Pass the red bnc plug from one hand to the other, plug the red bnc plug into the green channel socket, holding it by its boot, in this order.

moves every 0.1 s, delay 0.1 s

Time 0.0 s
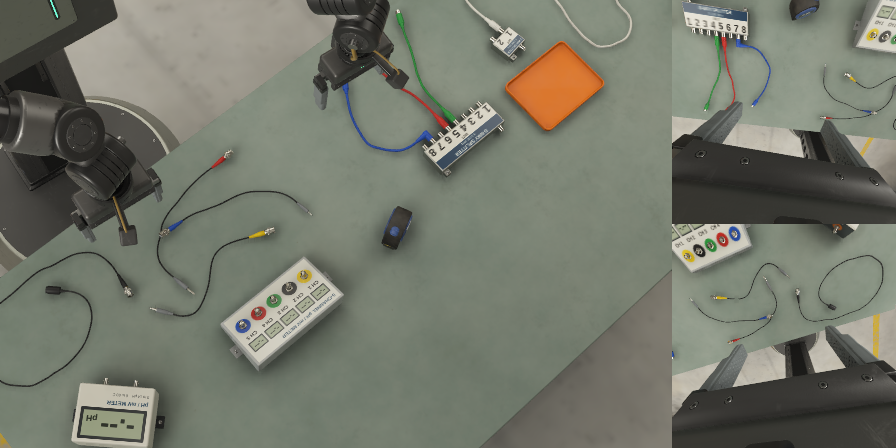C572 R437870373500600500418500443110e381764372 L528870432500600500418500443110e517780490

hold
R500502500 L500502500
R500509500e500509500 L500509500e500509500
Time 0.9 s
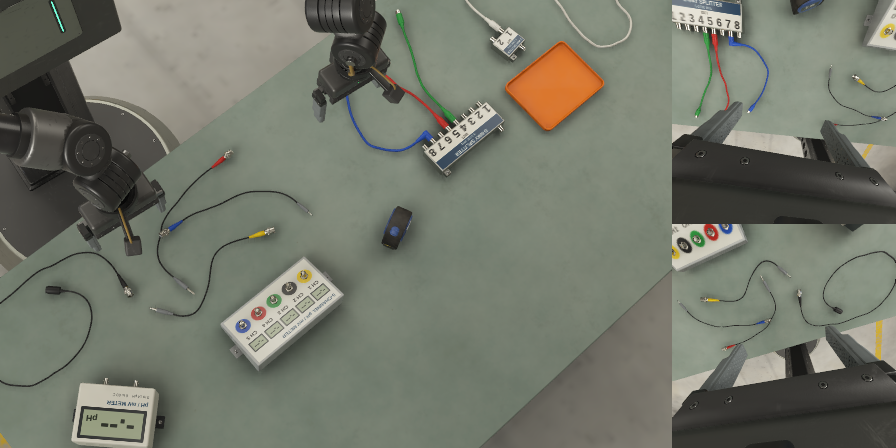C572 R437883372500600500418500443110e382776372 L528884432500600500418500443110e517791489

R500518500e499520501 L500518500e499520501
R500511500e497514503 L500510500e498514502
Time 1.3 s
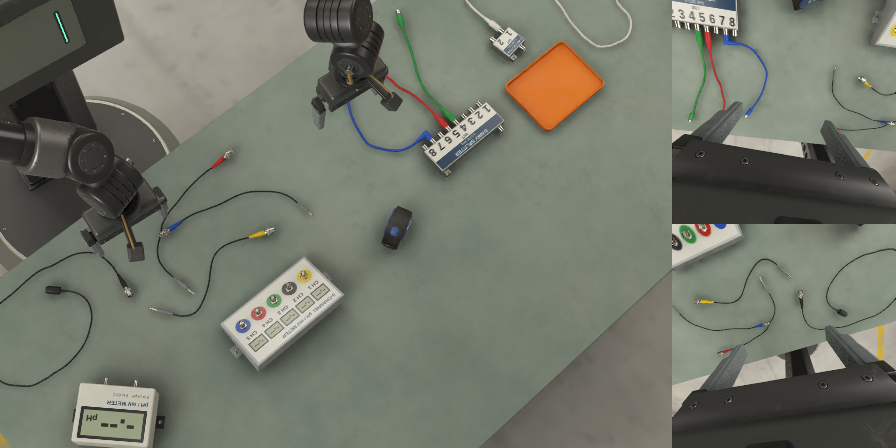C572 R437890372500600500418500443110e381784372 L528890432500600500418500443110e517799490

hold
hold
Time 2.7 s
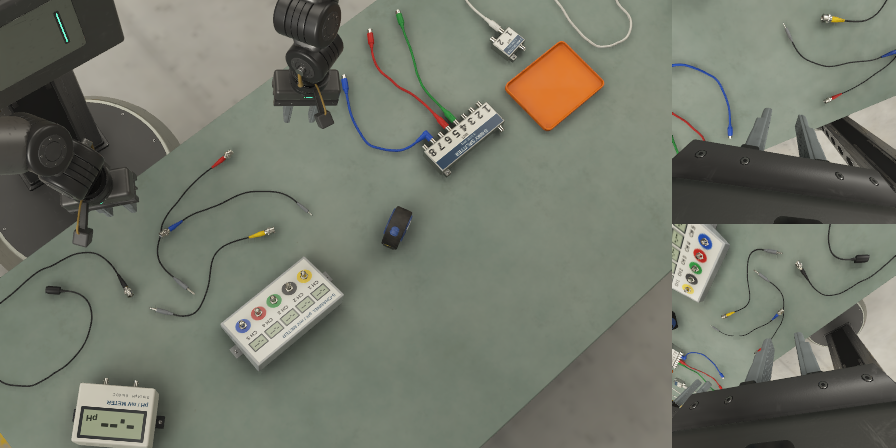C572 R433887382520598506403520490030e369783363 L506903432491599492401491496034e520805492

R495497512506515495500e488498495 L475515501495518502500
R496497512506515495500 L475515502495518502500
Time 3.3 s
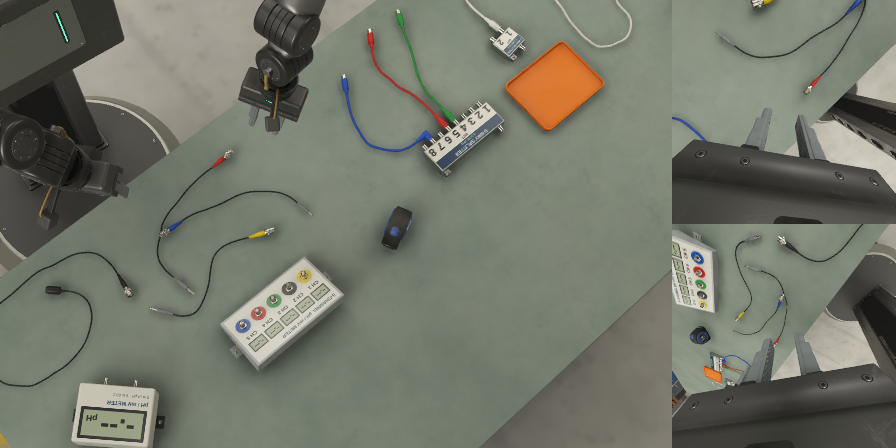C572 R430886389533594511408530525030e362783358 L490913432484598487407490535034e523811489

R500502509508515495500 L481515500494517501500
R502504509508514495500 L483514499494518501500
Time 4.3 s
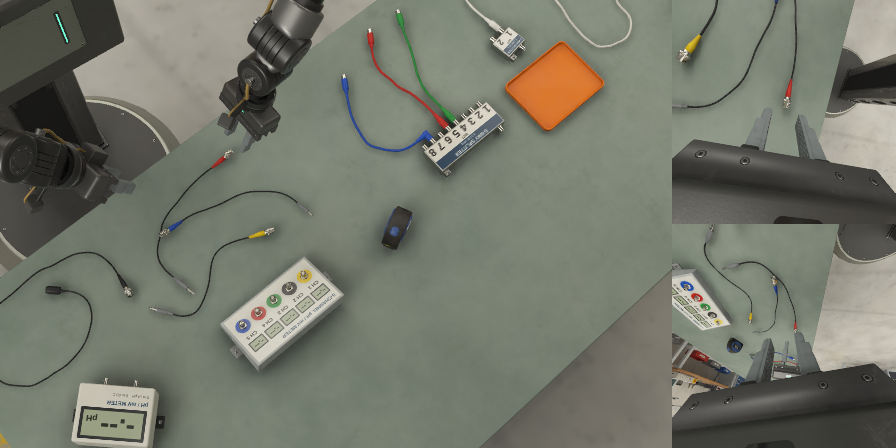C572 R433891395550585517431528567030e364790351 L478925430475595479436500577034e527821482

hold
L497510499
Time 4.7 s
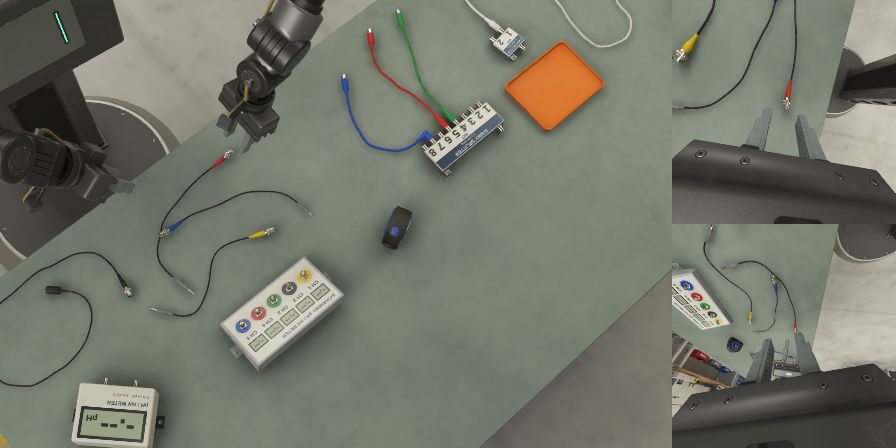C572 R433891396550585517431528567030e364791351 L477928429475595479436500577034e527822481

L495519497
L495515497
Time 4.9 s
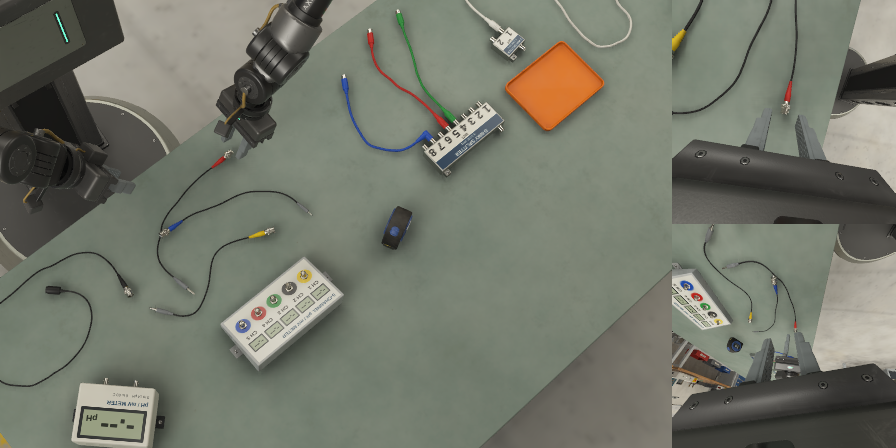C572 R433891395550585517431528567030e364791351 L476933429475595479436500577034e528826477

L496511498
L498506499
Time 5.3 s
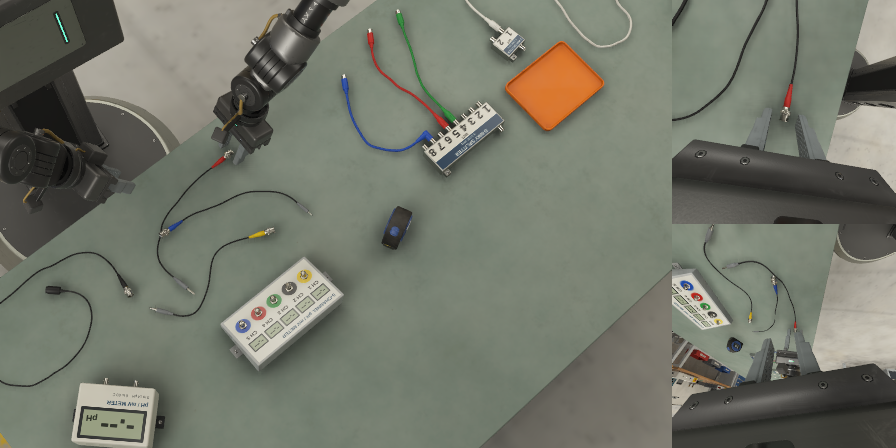C572 R433891395550585517431528566030e364791351 L475937428475595479436500577034e528830473

L500500500500500500466
hold
hold
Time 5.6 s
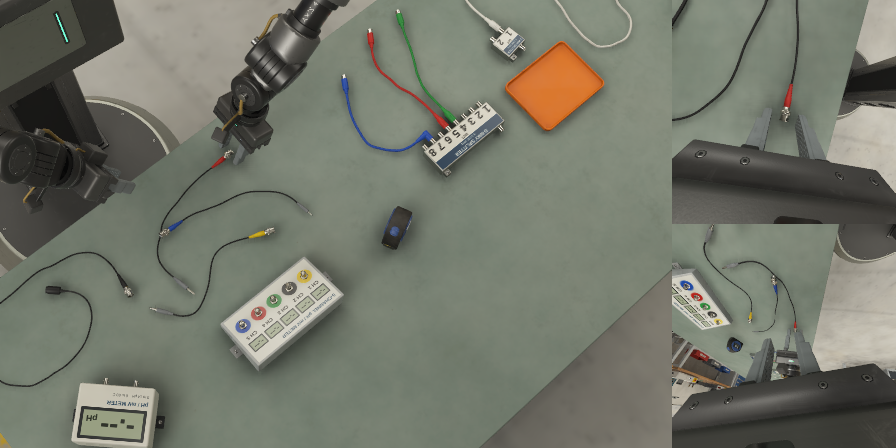C572 R433891395550585517431528566030e364791351 L475937428475595479436500577034e528830473

hold
hold
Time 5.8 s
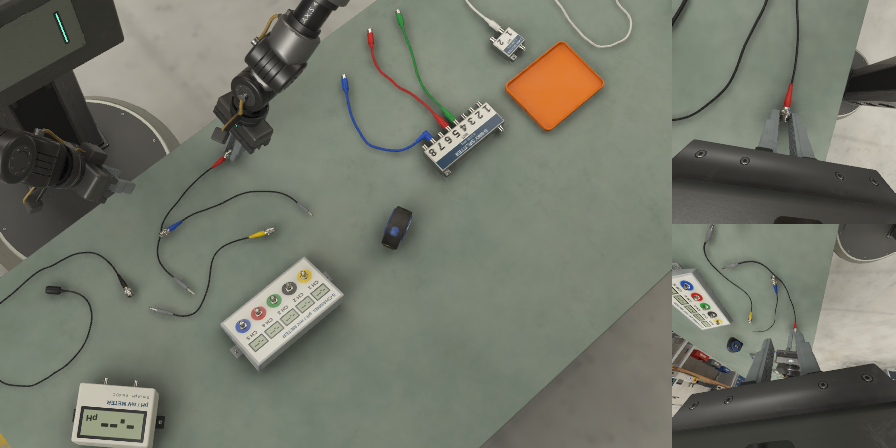C572 R433891395550585517431528566030e364791351 L475937428475595479436500577014e528830473

hold
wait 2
L496487497499500502500
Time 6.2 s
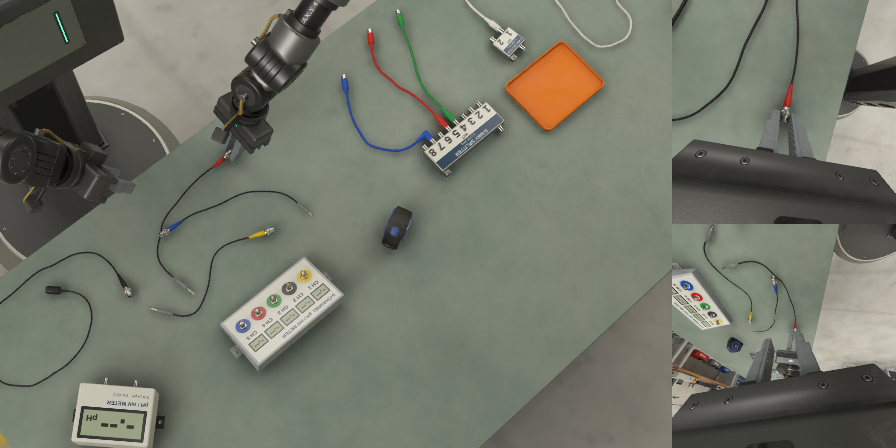C572 R433891395550585517431528566030e364791351 L475937428475595479436500577013e528830473

L491474494499501504500
L483467488497501509500
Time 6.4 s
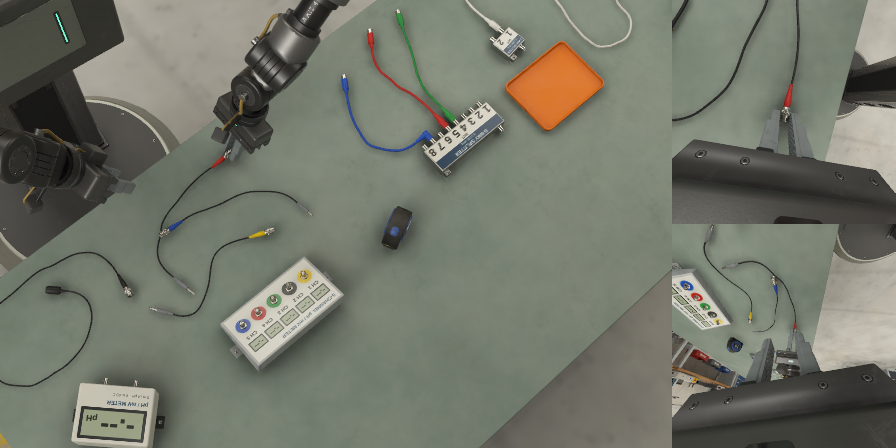C572 R433891395550585517431528566030e364791351 L475935427474594479436500577013e528829474

L475467482495502514500
L469469477495502517500
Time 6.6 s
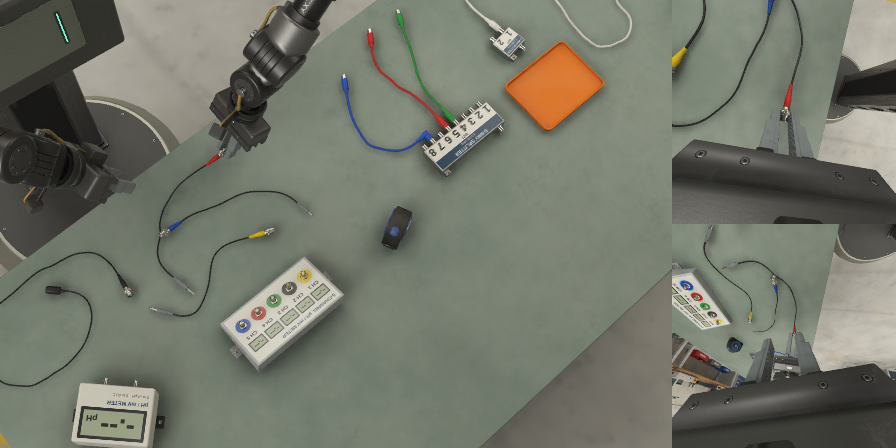C572 R433891395550585517431528566030e364791351 L472928425469592477436498577013e527825476

L465470473495502518500
L462471471495502518500e497497487
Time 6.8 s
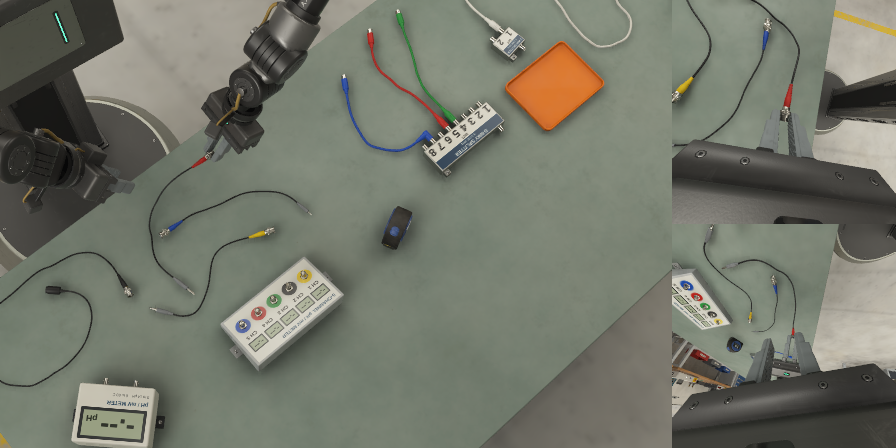C572 R433891395550585517431528566030e364791351 L465922420458587474438494578013e527824477

L461471470494501517500e495495482
L461470471494501517500
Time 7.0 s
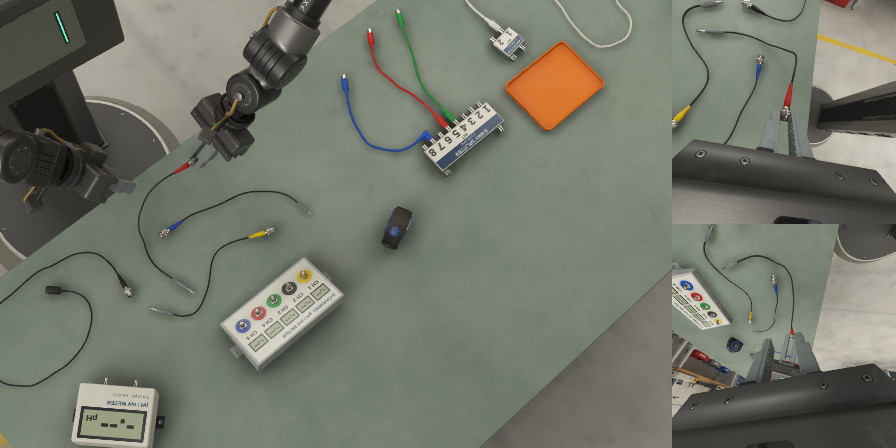C572 R433891395550585517431528566030e364791351 L458916414447580471440489579013e526823474

L462471473494502517500
L471476478495502514500
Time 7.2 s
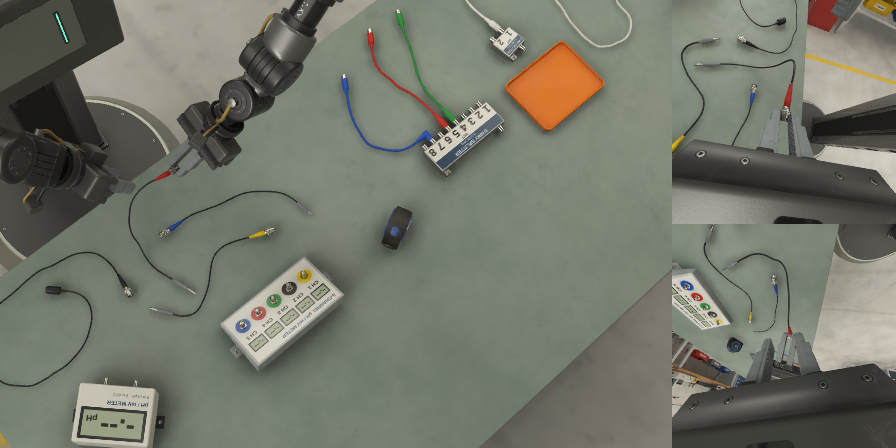C572 R433891395550585517431528566030e364791351 L450909408438572468442486580013e525823470

L480482484496501510500
L489490492498500506500
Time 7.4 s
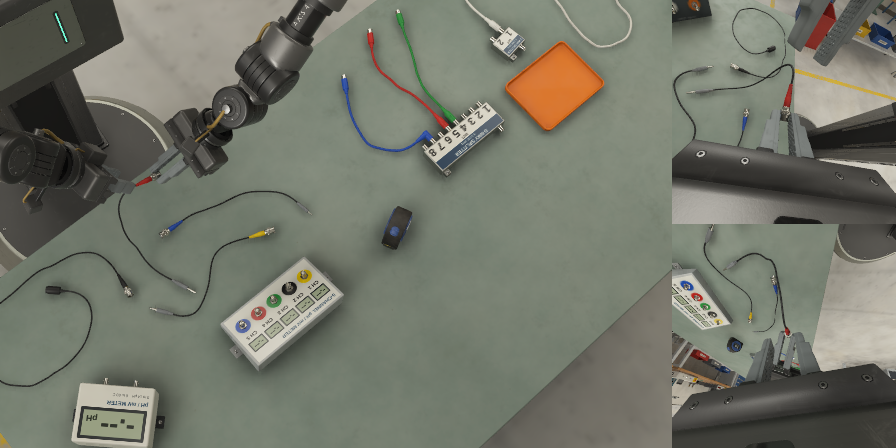C572 R433891395550585517431528566030e364791351 L444904402431564467445483582013e525824467

hold
L499499500
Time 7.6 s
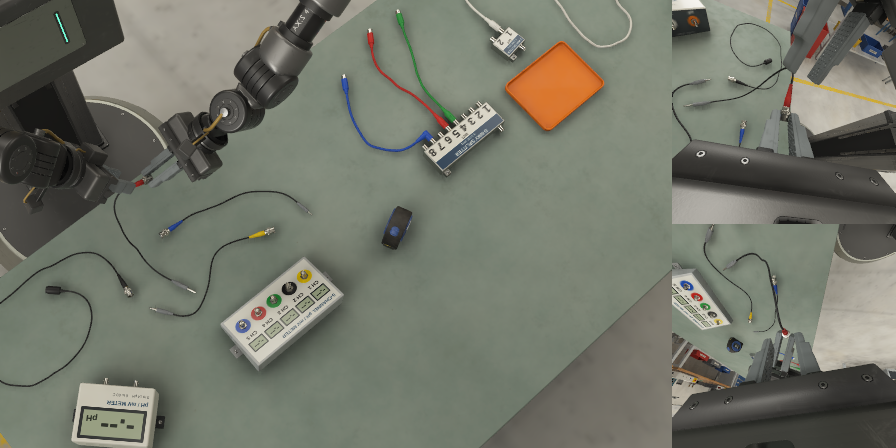C572 R433891395550585517431528566030e364791351 L441902400428560466446482582013e525825466

hold
hold
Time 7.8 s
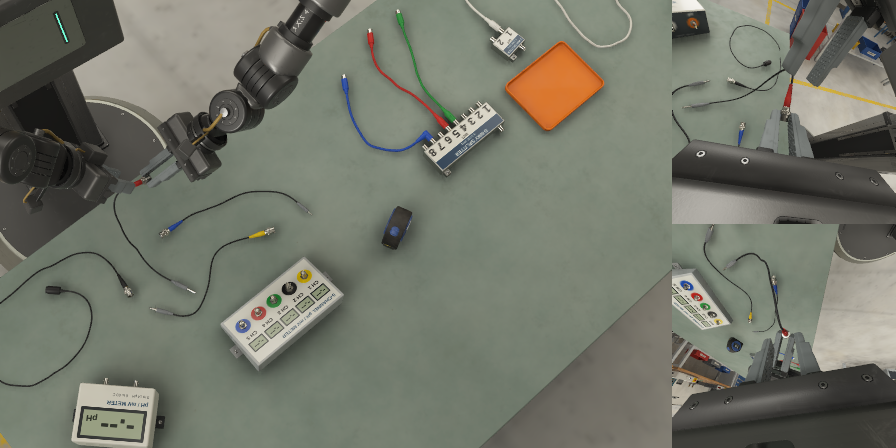C572 R433891395550585517431528566030e364791351 L441901400428560466446482582013e525825466

hold
hold
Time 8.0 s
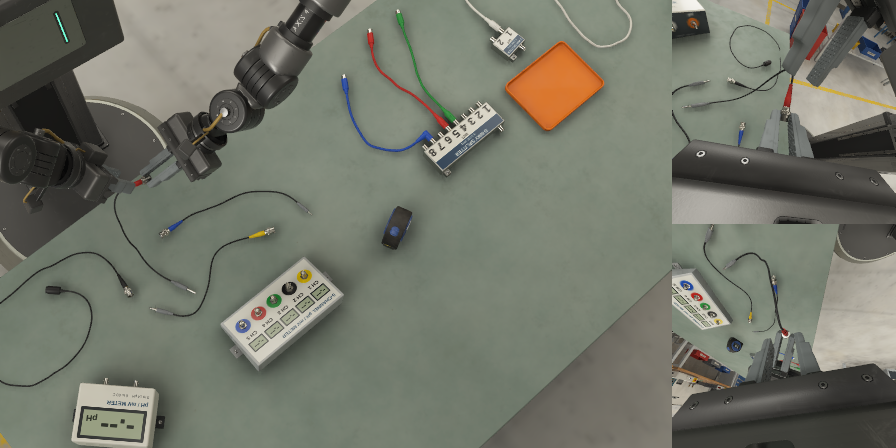C572 R433891395550585517431528566030e364791351 L441901400428560466446482582013e525825466

hold
hold
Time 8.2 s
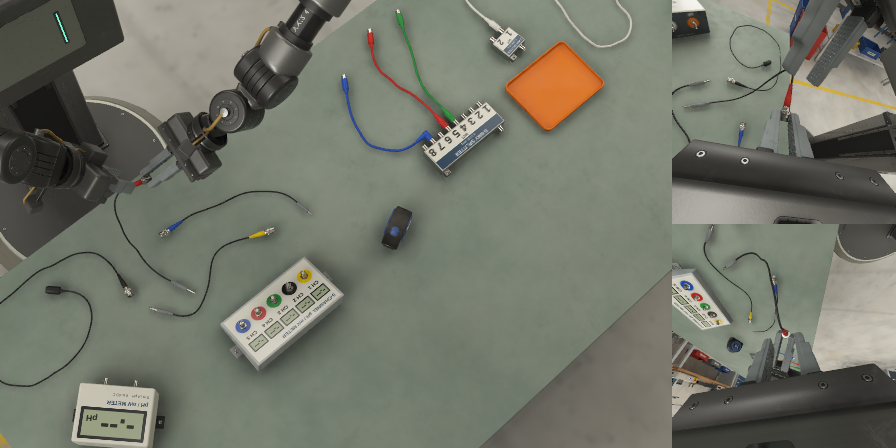C572 R433891395550585517431528566030e364791351 L441902400428560466446482582013e525825466

hold
hold
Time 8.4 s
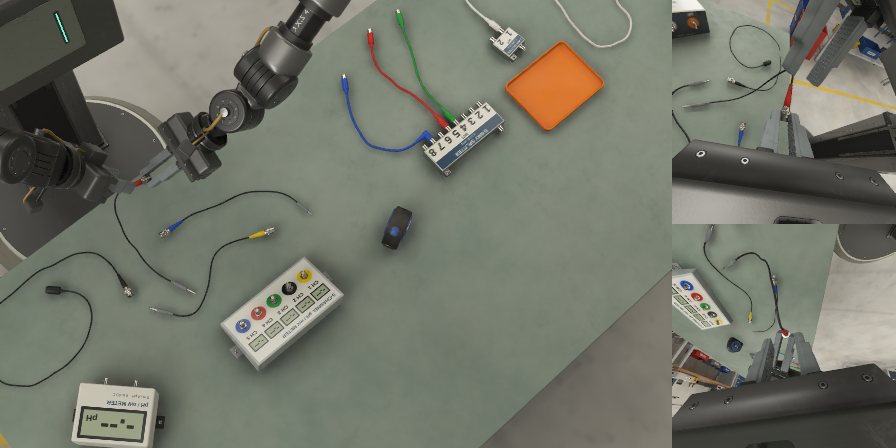C572 R433891395550585517431528566030e364791351 L441902400428560466446482582013e525825466

hold
hold
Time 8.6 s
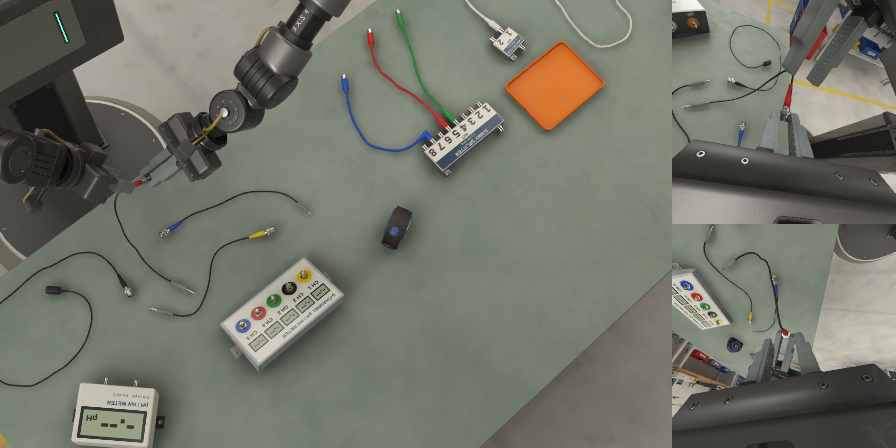C572 R433891395550585517431528566030e364791351 L441902400428560466446482582013e525825466

hold
hold
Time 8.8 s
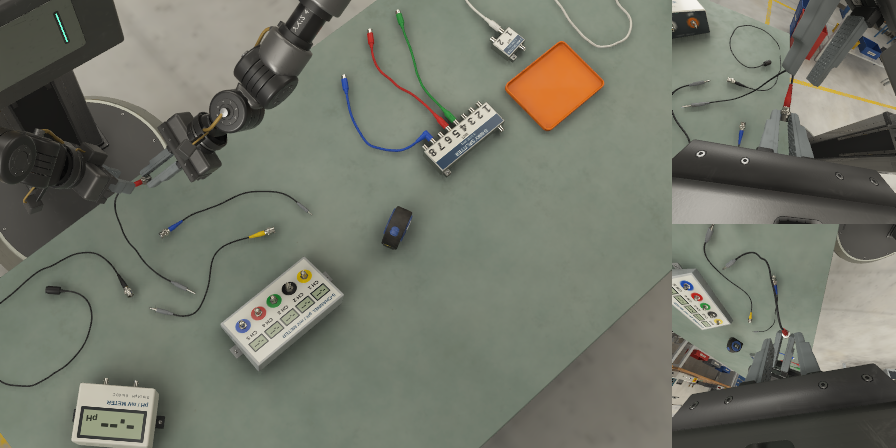C572 R433891395550585517431528566030e364791351 L441902400428560466446482582013e525825466

hold
hold
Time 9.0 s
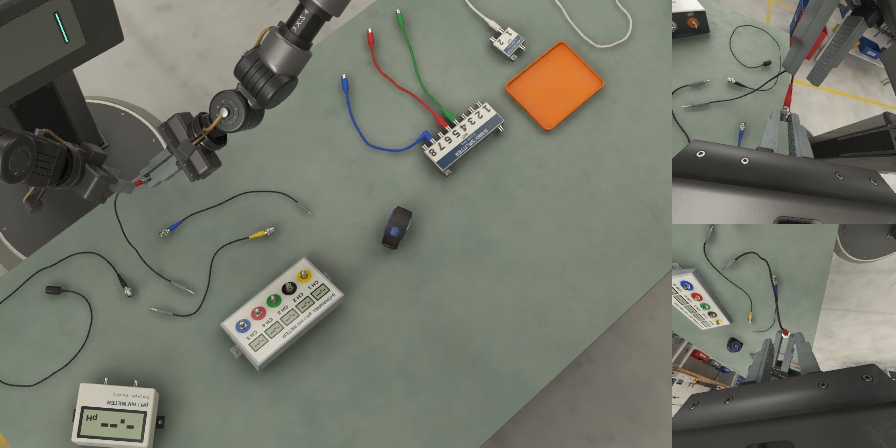C572 R433891395550585517431528566030e364791351 L441902400428560466446482582013e525825466

hold
hold
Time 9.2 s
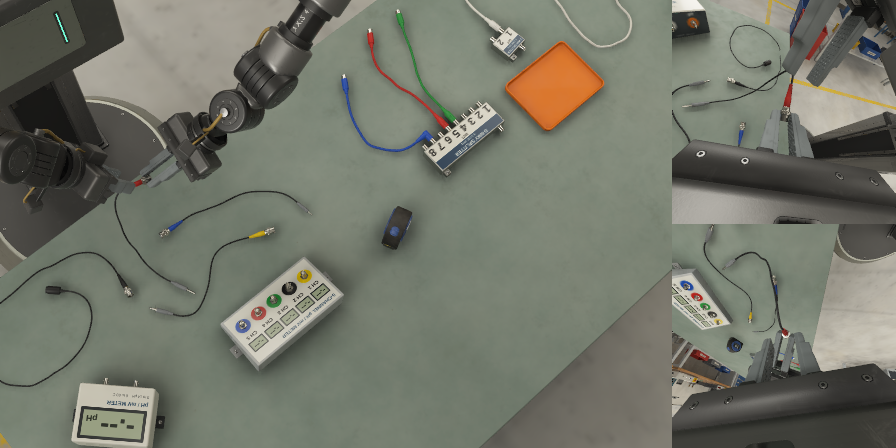C572 R433891395550585517431528566030e364791351 L441902400428560466446482582013e525825466

hold
hold
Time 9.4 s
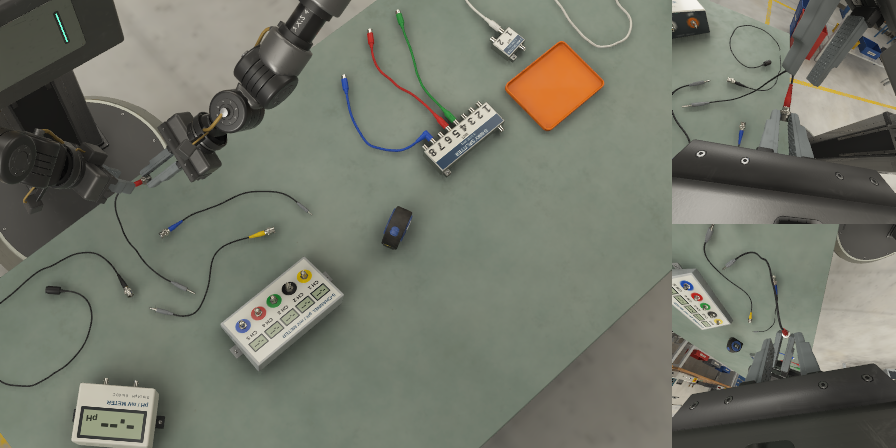C572 R433891395550585517431528566030e364791351 L441902400428560466446482582013e525825466

hold
hold
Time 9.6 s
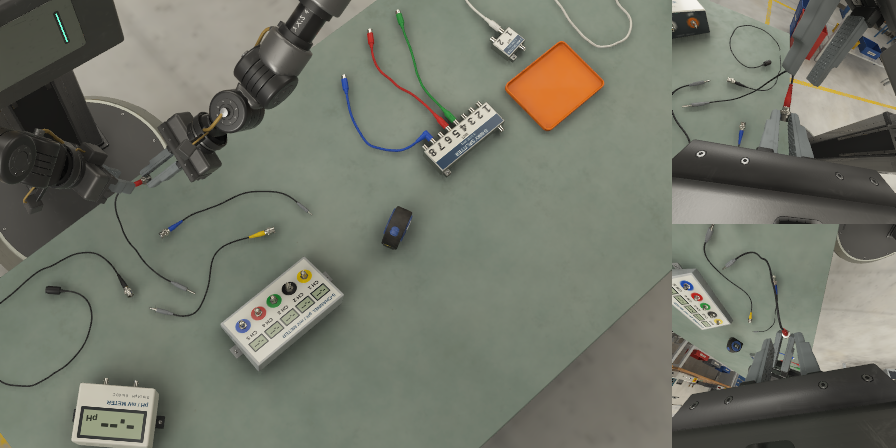C572 R433891395550585517431528566030e364791351 L441902400428560466446482582013e525825466

hold
hold
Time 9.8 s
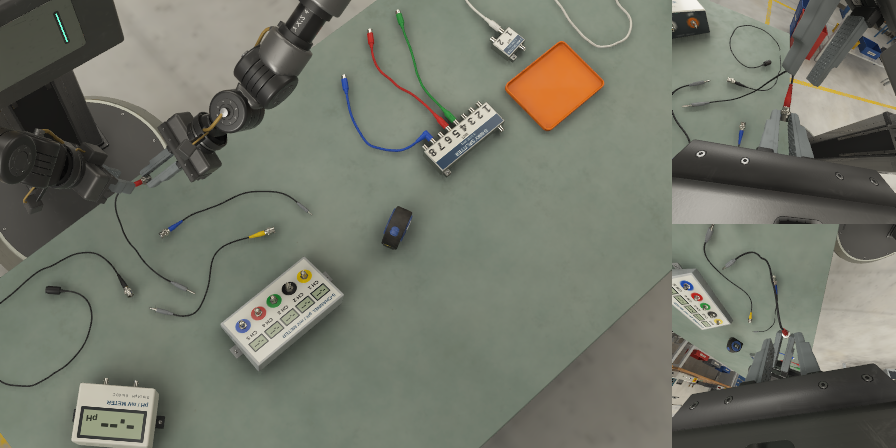C572 R433891395550585517431528566030e364791351 L441902400428560466446482582013e525825466

hold
hold
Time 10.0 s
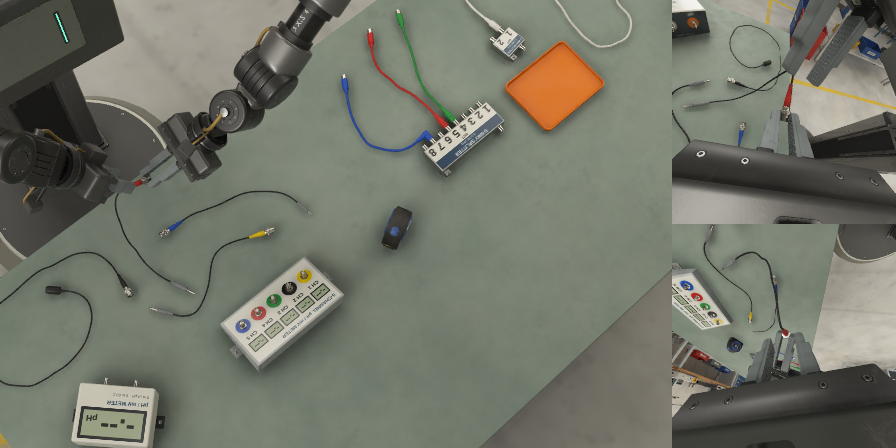C572 R433891395550585517431528566030e364791351 L441902400428560466446482582013e525825466

hold
hold
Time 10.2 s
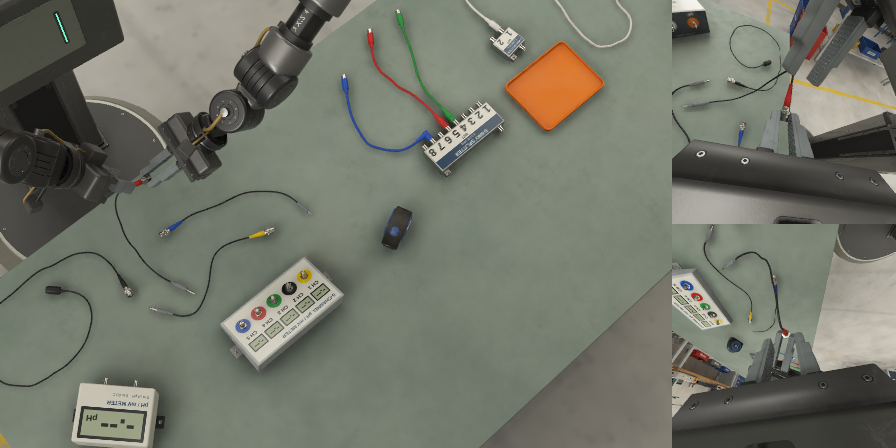C572 R433891395550585517431528566030e364791351 L441902400428560466446482582013e525825466

hold
R504507501
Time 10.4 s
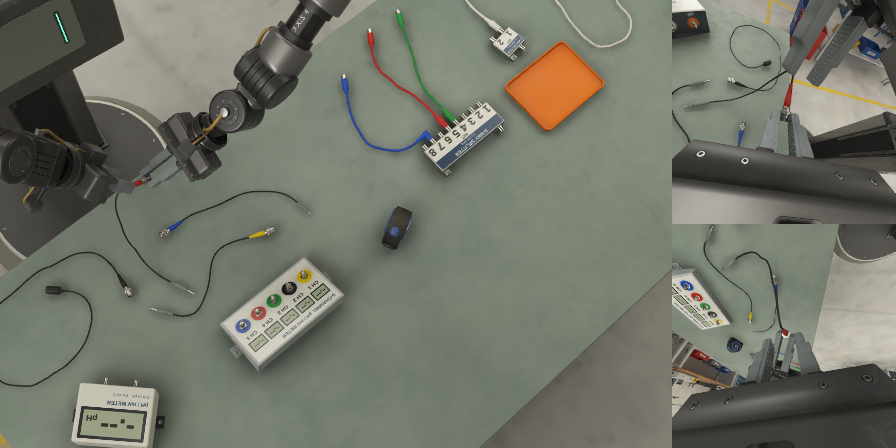C572 R433891395550585517431528566030e364791351 L441902400428560466446482582013e525825466

R508514503
R510517504
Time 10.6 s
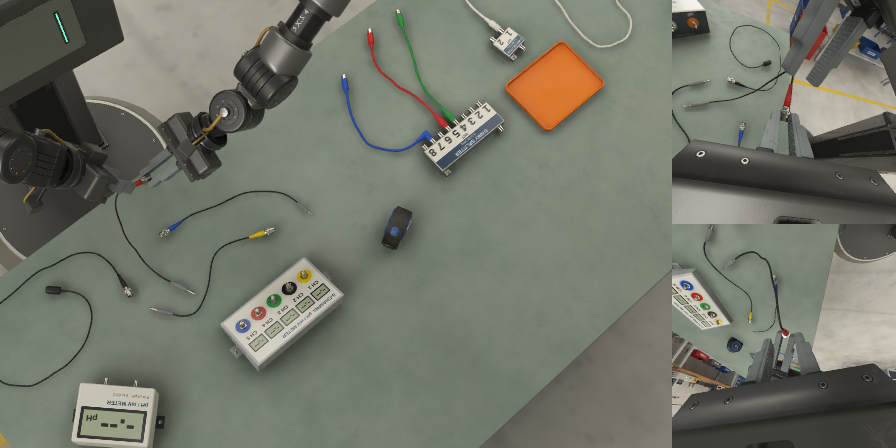C572 R433892395550585517431528567030e365791351 L441901400428560466446482582013e525825466

R509515503
R506512502
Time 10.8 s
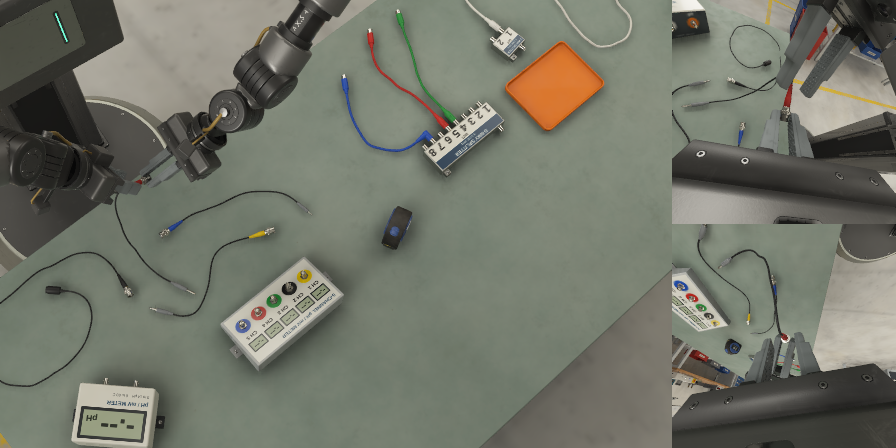C572 R435896396550585517431528566030e369794350 L441902400428560466446482582013e525825466

R504509501500501499500
R502504501
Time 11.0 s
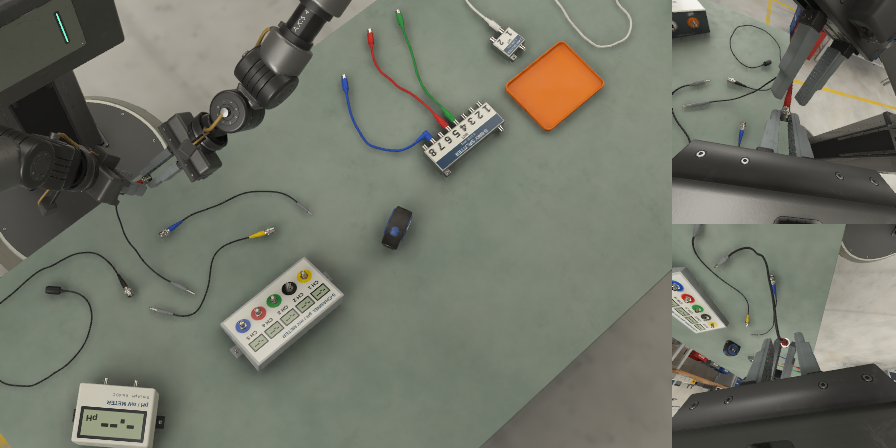C572 R437899397550585517431528566030e372797350 L441902400428560466446482582013e525825466

hold
R500500500
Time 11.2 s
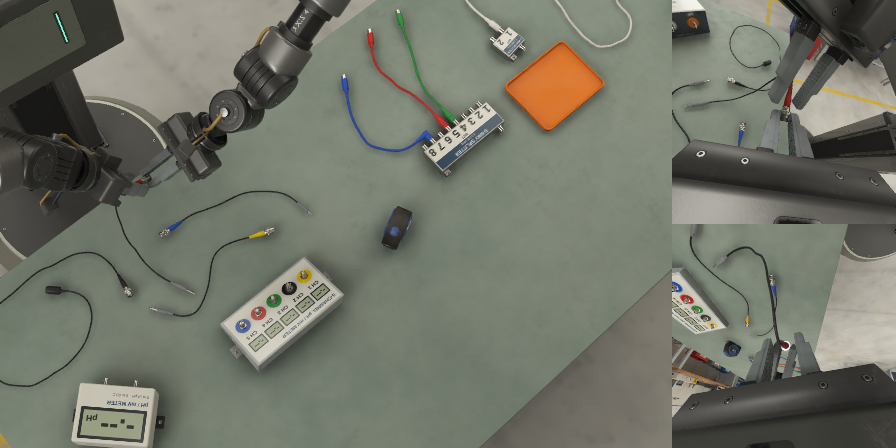C572 R437900397551585516431528567030e373798350 L441902400428560466446482582013e525825466

R500500500500500500470
hold
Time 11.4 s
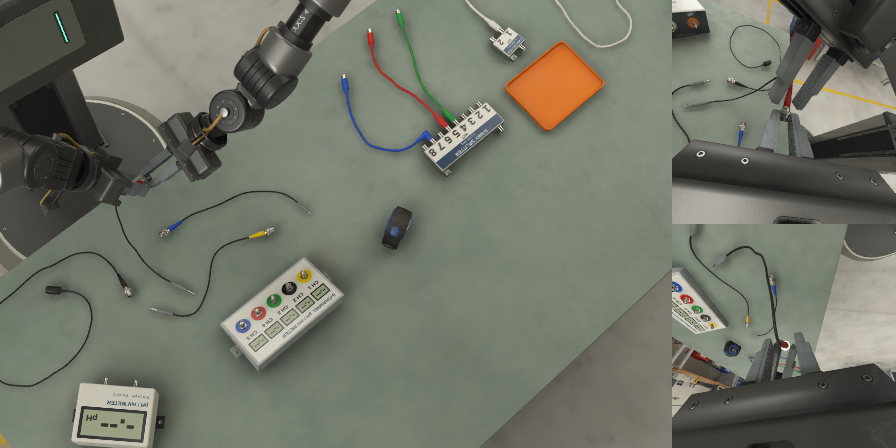C572 R437900397551585516431528567030e373798350 L441902400428560466446482582013e525825466

hold
hold
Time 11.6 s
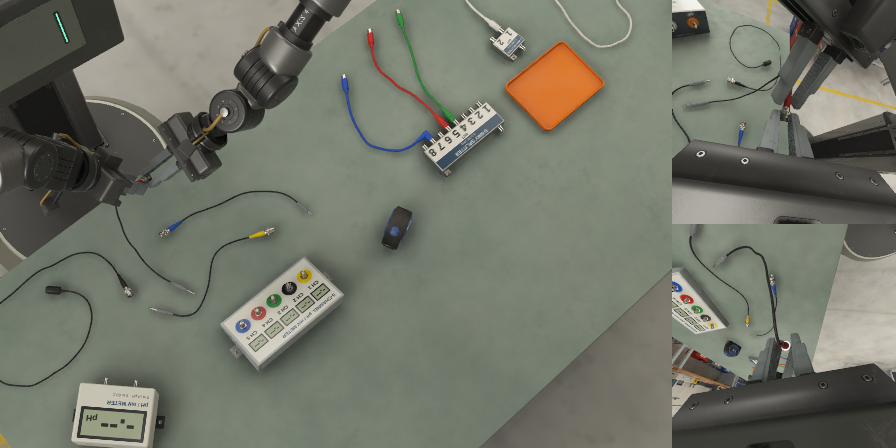C572 R437900397551585516431528567013e373798350 L441902400428560466446482582013e525825466

hold
hold
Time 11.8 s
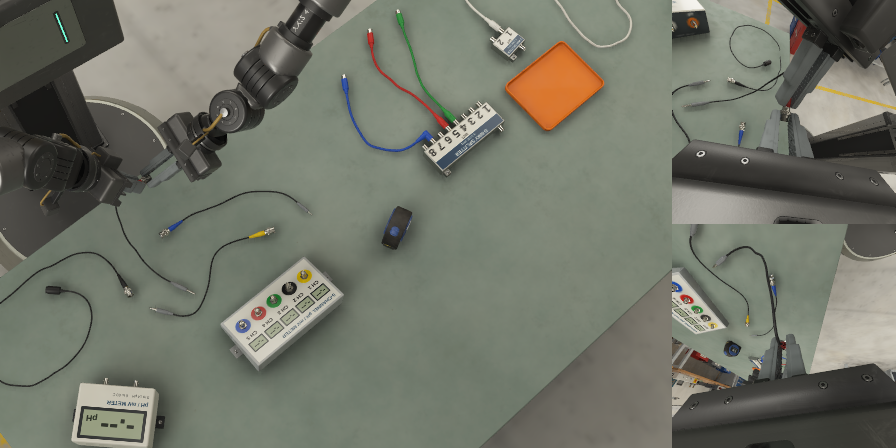C572 R437900397551585516431528567008e373798350 L441902400428560466446482582013e525825466

hold
hold
L500500500500500500521
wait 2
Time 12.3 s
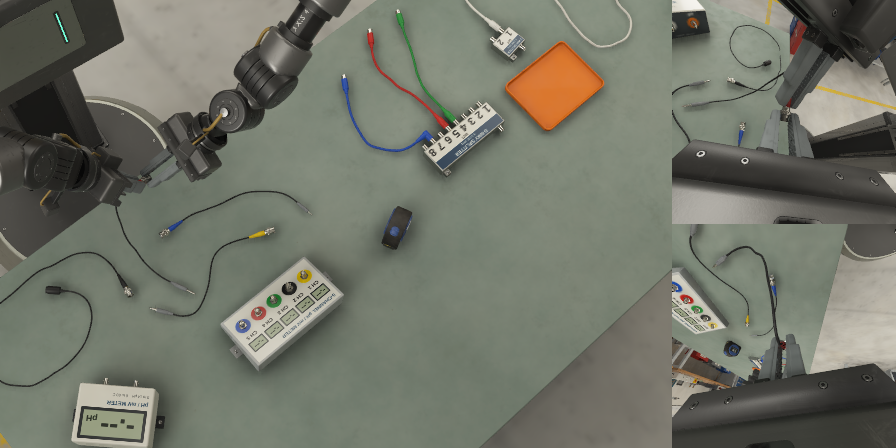C572 R437900397551585516431528567008e373798350 L441902400428560466446482582013e525825466

hold
hold
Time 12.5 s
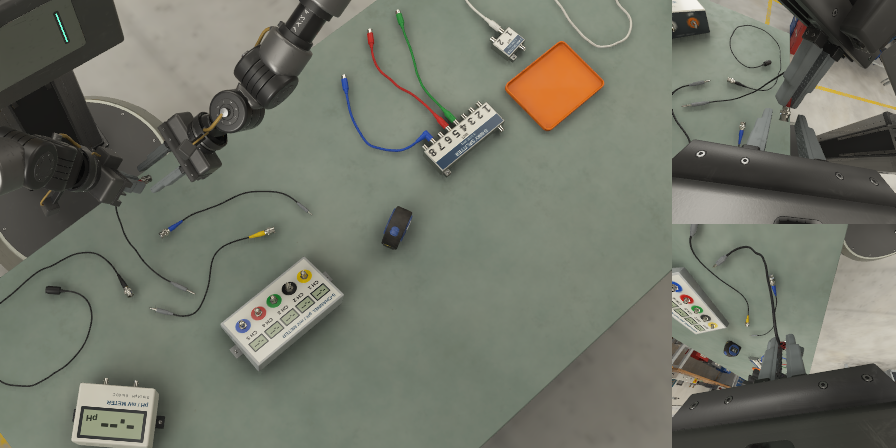C572 R437900397551585516431528567008e373798350 L441902400428560466446482582034e525825466

hold
L505496501
L516491504
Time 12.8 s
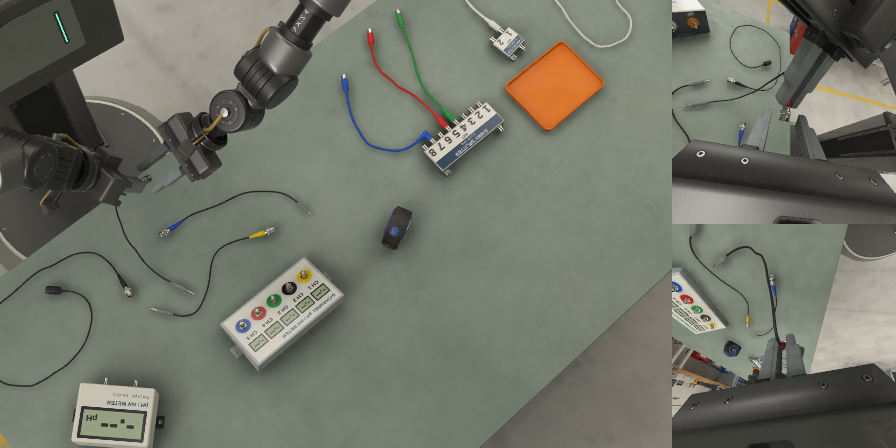C572 R437900397551585516431528567008e373798350 L441902400428560466446482582034e525825466

R502500499501502501500 L528492504499498500500
R505501497504507501500e502500501 L536500502498495501500e506497528
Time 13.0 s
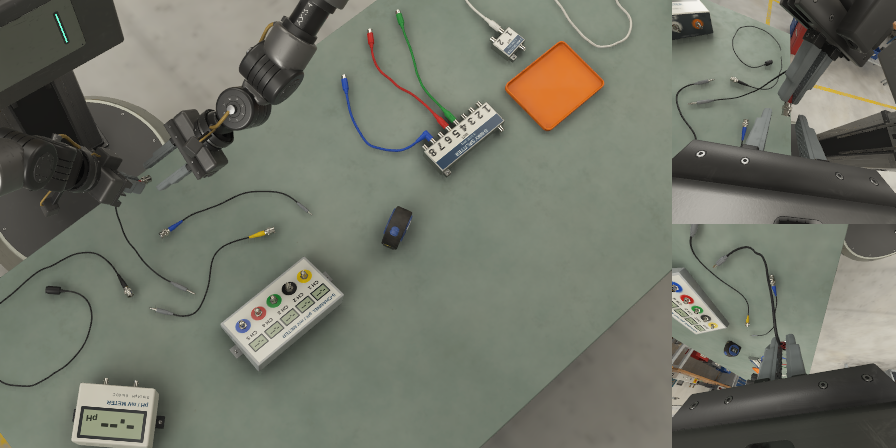C572 R437900397551584517432528567008e373798350 L445899401428560465446482582034e526824469

R509502494507511501500 L540511496498493501500e504500520
R512503491509514502500 L539519491498492501500e503505510
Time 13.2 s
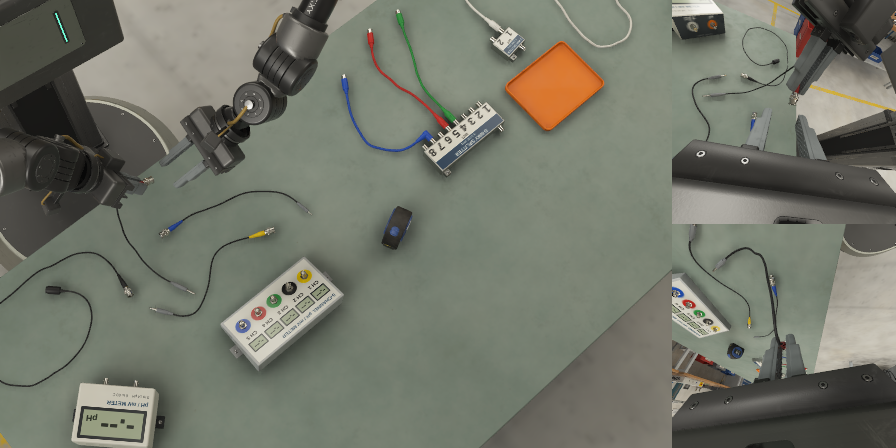C572 R439900396551584516436525572008e374798350 L453900402429559461443483580034e527824476

R512503489510516502500 L533519489498492501500e504510508
R513503489510517502500 L527514492498494501500e503509505
